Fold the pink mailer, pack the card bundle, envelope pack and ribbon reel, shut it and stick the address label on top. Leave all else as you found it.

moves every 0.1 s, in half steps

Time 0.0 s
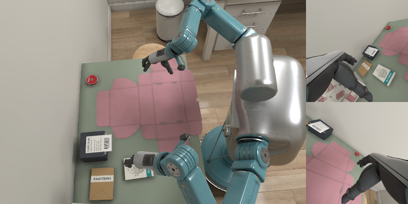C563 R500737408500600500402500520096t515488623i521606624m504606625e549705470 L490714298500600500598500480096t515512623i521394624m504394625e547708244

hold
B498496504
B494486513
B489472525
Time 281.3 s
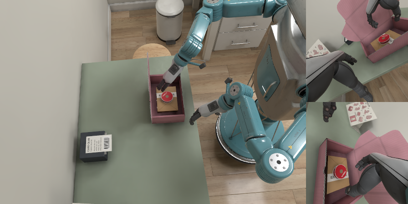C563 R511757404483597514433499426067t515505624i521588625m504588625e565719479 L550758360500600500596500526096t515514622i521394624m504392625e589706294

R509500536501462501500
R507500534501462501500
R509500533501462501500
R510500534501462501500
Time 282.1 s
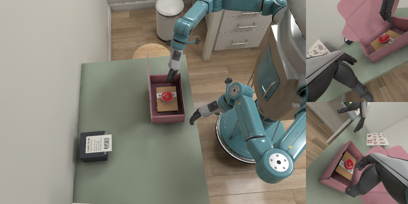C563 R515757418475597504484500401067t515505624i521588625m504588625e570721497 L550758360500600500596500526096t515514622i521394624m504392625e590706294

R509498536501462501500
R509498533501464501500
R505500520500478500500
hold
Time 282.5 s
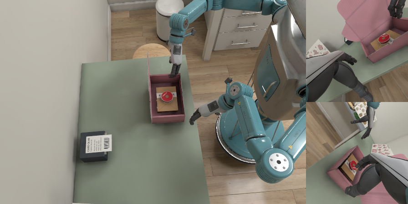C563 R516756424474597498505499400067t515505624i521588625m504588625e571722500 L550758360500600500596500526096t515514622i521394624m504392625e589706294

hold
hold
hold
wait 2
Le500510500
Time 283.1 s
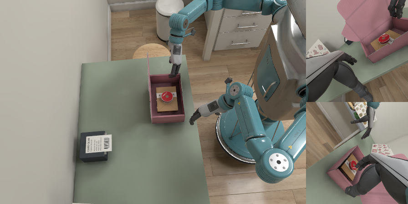C563 R516756423474597498504500400067t515505624i521588625m504588625e571722500 L550758360500600500596500526096t515514622i521394624m504392625e589706294

Le500534500
Re499492501 Le501552501
Le503560503
Le503560506
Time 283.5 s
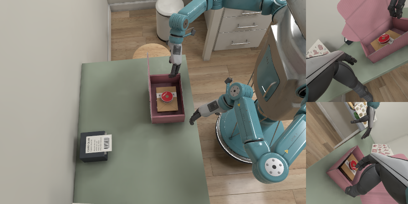C563 R516756423474597499504500400067t515505624i521588625m504588625e571721500 L550758360500600500596500526096t515514622i521394624m504392625e590715294

Le504562510
Le504562513
Le505562517
Le505562520
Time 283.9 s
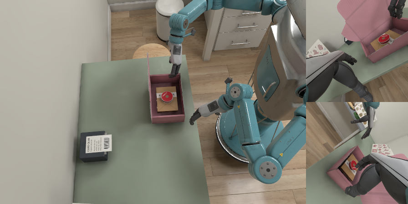C563 R516756423474597499504500400067t515505624i521588625m504588625e571721500 L550758360500600501596500526096t515514622i521394624m504392625e591728297

Le506562524
Le508558526
Le506538519
hold
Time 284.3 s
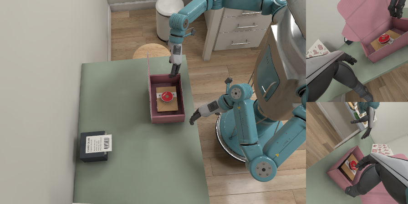C563 R516756424474597499504500400067t515505624i521588625m504588625e571721500 L550758360500600501596500526096t515514622i521394624m504392625e592740302

hold
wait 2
Lt500499501i500499500
Lm500501500
Lt500498501i500501500
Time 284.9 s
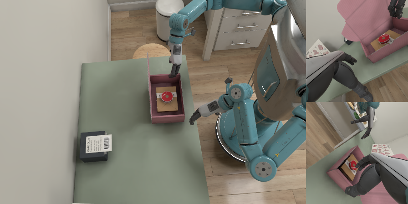C563 R516757423474597499504500400067t515505624i521588625m504588625e571721500 L550758360500600500596500526096t515513623i521394624m504392625e592740302

Li500501500
hold
Li500499500
hold
hold
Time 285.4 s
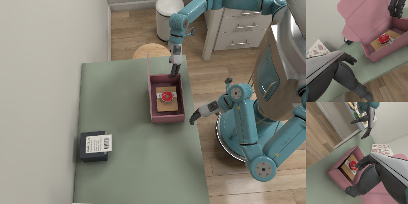C563 R516756423474597499504500400067t515505624i521588625m504588625e571721500 L550758360500600500596500526096t515512623i521394624m504393625e592740302

Rt500499500i500503500m500501500
Rt500493501i500508501m500505501
Rt500487500i500511500m500512500
Rt500485499i500514499m500516500
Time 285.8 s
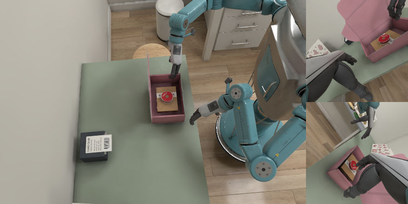C563 R516756423474597499504500400085t515496625i521597626m504596626e571721500 L550758360500600500596500526096t515512623i521394624m504393625e592740302

Rt500489498i500510498m500513499
hold
hold
hold
Rm500501500
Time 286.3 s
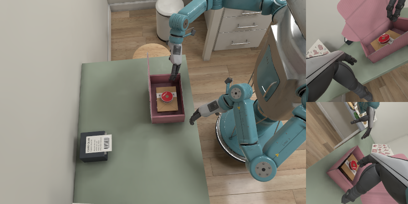C563 R516756423474597499504500400096t515488623i521605624m504606625e571721500 L550758360500600500596500526096t515512623i521394624m504393625e592740302

R501498499500502500500t500508501i500494501m500497500 L499500501500502500500t500494501i500503501m500504501
R502484493494514497500t500514501i500488501m500491500 L491500503499516501500t500488501i500508501m500510500e503486486
R503468489489528497500t500516501i500485501m500488500 L483500505496530504500t500485501i500511501m500513500e506472475
R503460486487534495500t500514500i500488500m500488500 L480500505496534504500t500487500i500513500m500512500e509474475
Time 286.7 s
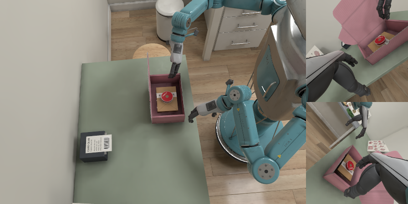C563 R517752422476597497490495401077t515502624i521592626m504596625e572720501 L547758360498600498599502512080t515499625i521404625m504404625e593737299

R503458486485534495500t500514500i500489500m500488500 L479500506496536504500t500488500i500512500m500513500e513482479
R503460486485534495500t500514500i500489500m500488500 L479500506496536504500t500488500i500512500m500512500
R505460487486536494500t500515500i500488500m500488500 L479500506496536504500t500486500i500512500m500512500
R503462486486536494500t500512500i500488500m500488500 L480502505496536504500t500487500i500512500m500512500
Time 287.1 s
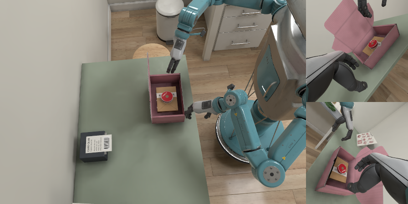C563 R518743419479597493464485408046t515519624i521578626m504582625e572717503 L542758362495600495599504485051t515484625i521419625m504418625e595734296

R503460486485534495500t500508500i500489500m500488500 L477500505496536504500t500490500i500512500m500512500e510502490
R505460485485534495500t500501500i500495500m500489500 L479500506496536504500t500492500i500512500m500512500
R505462487485536495500t500501500i500496500m500495500 L479500506496536504500t500499500i500502500m500501500
R505462485486536494500t500498500i500499500m499500500 L480500505496536504500t500492498i500506499m500502499
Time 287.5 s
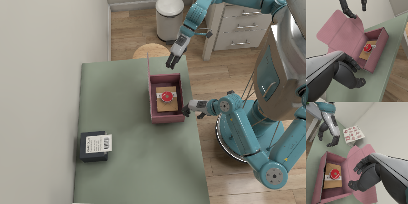C563 R518735416480597488441478422032t515523624i521570626m504571625e572715503 L538758363491599494591506458033t515476625i521429625m504428625e597734294

R505462485486534494500t500504499i500495499m500500499 L480500505496536504500t500498500i500502500m500503500
R505460485485534495500t500501500i500499500m500498500 L479502506496536504500t500496499i500505499m500503500
R505460487485534495500t500504500i500497500m500498500 L479502506496536504500t501491498i500507498m500504499
R505460487486534494500t501510498i500493498m500496499 L479500506496536504500t500501500i500499500m500499500
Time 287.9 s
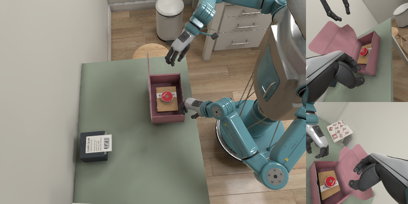C563 R519726412480596482423473443028t515526624i521567625m504570625e570712501 L533759364486599493576506435020t516469623i521436624m504432624e597732293

R505462485486536494500t500501500i500499500m500499500 L480500505496536504500t500496500i500502500m500501500
R505460485485536495500t500498500i500503500 L480502505496536504500t499506502i500496502m500500501
R505460485485534495500e490474474 L479500506496536504500t500499500i500501500
R503460486486534494500t500497501 L479500506494536503500t500504501i500498501
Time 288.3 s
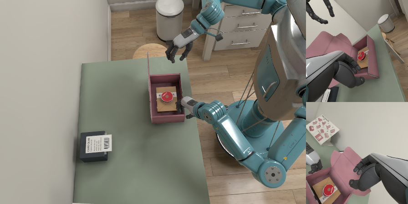C563 R520717409478595477410472468028t515526624i521568625m504569625e568707495 L528759365482598494556506417023t515471624i521434625m504432625e595731295

R499462487486536494500 L480502505494536503500i500499500
R486460485486534494500 L480502505496538504500
R468458486488532493500 L480500505496538504500
R435466489492520488500 L479500506494536505500
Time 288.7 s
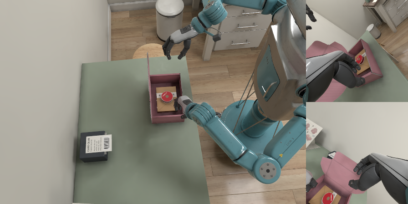C563 R516709406478594473403476494029t515525624i521569625m504569625e566702486 L523759367478597496530503405026t515474625i521433625m504432625e591731298

R405476493498508489500 L477500505494536505500
R391482498500502489500 L477502505496536504500
R397484498500500492500 L480502505496534504500
R435490498499500496500 L489500502497522503500
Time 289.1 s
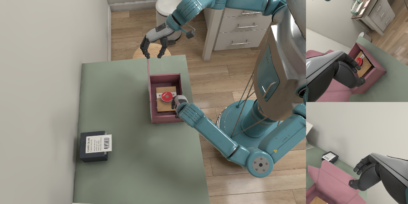C563 R495705405486595474401485496029t515525624i521569625m504569625e564696473 L519759368474597499505501400027t515474625i521433625m504432625e585730304

R477496499500500500500
hold
hold
hold
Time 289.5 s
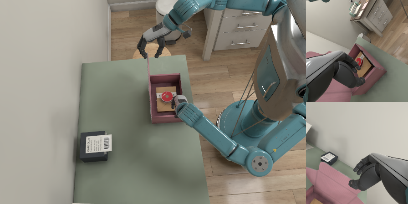C563 R494705405486595474401484496029t515525624i521569625m504569625e565695471 L519759368474597499504501400027t515474625i521433625m504432625e585730304

hold
hold
R493530493e499510501 L500518500
R488558484 L499534499
R485570481 L497542500
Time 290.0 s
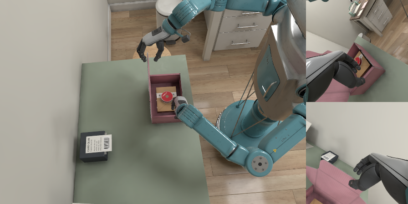C563 R492711403486595474401484496029t515525624i521569625m504569625e564698471 L519763367474597499504500400027t515474625i521433625m504432625e585732304

R488564481 L499540501
R493540490 L500540500
L499536501
L500522500
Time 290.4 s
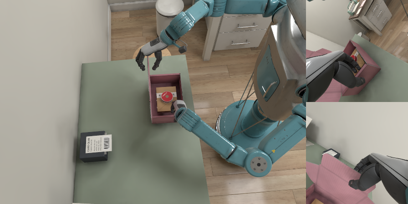C563 R491720400486595474401484496029t515525624i521569625m504569625e564703469 L518770368474597499504500400027t515474625i521433625m504432625e587735305

L500508500
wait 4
R499500501
hold
hold
hold
Rt500506500i500496500m500496500 Lt500494500i500505500m500505500
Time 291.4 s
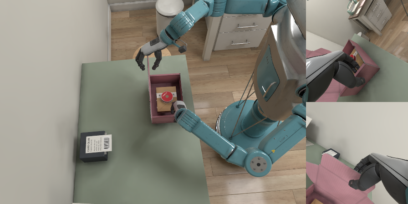C563 R490719401486595474401484496029t515525624i521569625m504569625e564703470 L518772368474597499504500400027t515474625i521433625m504432625e587736305

hold
Rm500495500 Lt500494500i500505500m500505500
Rt500505500i500496500m500495500 Lt500495500i500505500m500505500
Rt500504500i500496500m500495500 Lt500495500i500505500m500505500
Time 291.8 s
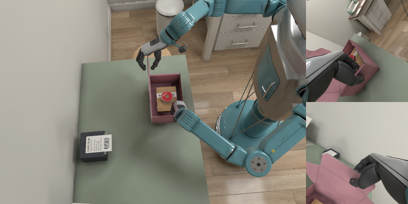C563 R490719401486595474401484496019t515531624i521565625m504564625e564703470 L518772368474597499504500400016t516468625i521438625m504437625e587736305

Rt500504500i500496500m500495500 Lt500495500i500505500m500505500
Rt500505500i500496500m500495500 Lt500500499i500505500m500505500
Rt500505500i500496500m500495500 Li500505500m500505500
Rt500505500i500496500m500495500 Li500501500m500505500
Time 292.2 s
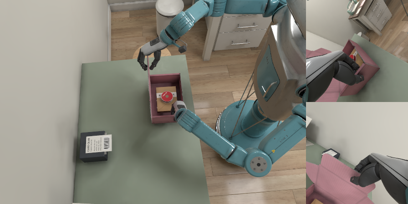C563 R490719401486595474401484496008t515536625i521560625m504558625e564703470 L518772368474597499504500400008t515466625i521443626m504443626e587736305

Rt500505500i500496500m500495500 Lt500493499i500502499m500500499
Rt500505500i500496500m500495500 Lt501486496i500506497m501501498
Rt500501500i500495500m500500499 Lt502480494i499510496m501503497
Ri500495500m500500499 Li499511496m501505498
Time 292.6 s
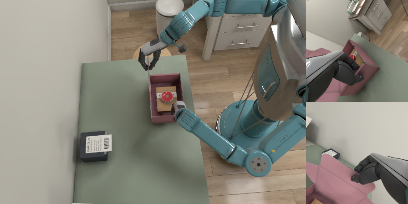C563 R490719401486595474401484496000t515539625i521555626m504554626e564703470 L518772368474597499504500400005t516464624i521444625m504443625e587736305

Rt500505498i500498499m500497499 Lm500505498
Rt501513496i500495498m500495499
Rt502519493i499492496m500493498
Rt502519493i499490496m501493497
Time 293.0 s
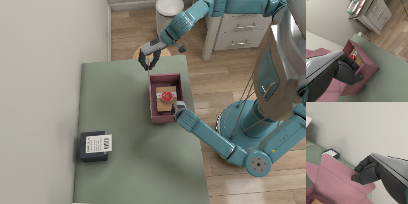C563 R490719401486595474401484496000t515541624i521554625m504554626e564703470 L518772368474597499504500400005t516464624i521444625m504443625e587736305

Rm501492496
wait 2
R504500502500500514500t503526488i499484493m500489495
R508502500499500528500t504532483i499480490m501487493
R511504500499500534500t504533483m501487493
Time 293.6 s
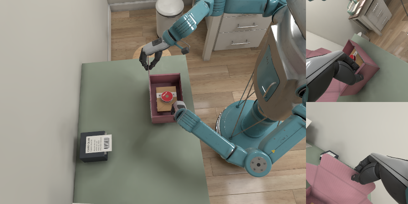C563 R491720401476593473404474496000t515542624i521554625m504554626e564705474 L518772368474597499504501400005t516464624i521444625m504443625e587736305

R513506499497500535500i499479489
R513508499497500535500e504526537
R514508500499500534500
R517510501500500535500
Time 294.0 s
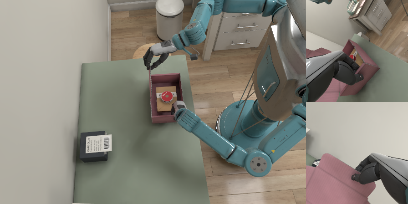C563 R493720401452583472414450496000t515543624i519555625m505554626e564711481 L518772368474597499504501400005t516463624i521444625m504443625e587736305

R518512499500500535500
R520512501499500534500
R520514501497500535500
R518516499499500537500t504530484i500477489m500486492
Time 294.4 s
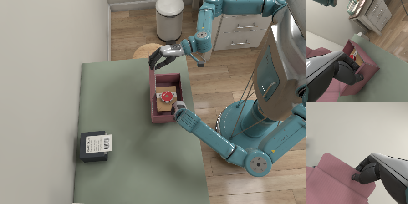C563 R497721401433568471430429497000t515543624i519556625m505554626e566720486 L518772368474597499504501400005t516463624i521444625m504443625e587736305

R518516499500500535500e511538509
R517518501500502535500e511538506
R517520501499502537500e513542505
R516522499499500537500
